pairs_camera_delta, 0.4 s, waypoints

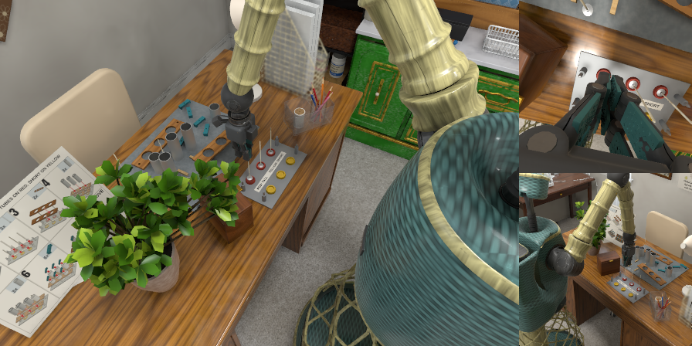R -51 -64 1039, 3 60 80, 51 -70 50, 2. Base. Camera 942, -3 -59 -80

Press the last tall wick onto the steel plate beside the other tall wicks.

position x=+1 y=+7 z=+10 rotation rx=-0.1 ry=+0.4 rz=+0.4 grip=-2 | base forward=+0 left=+0 turn_left=+0.0
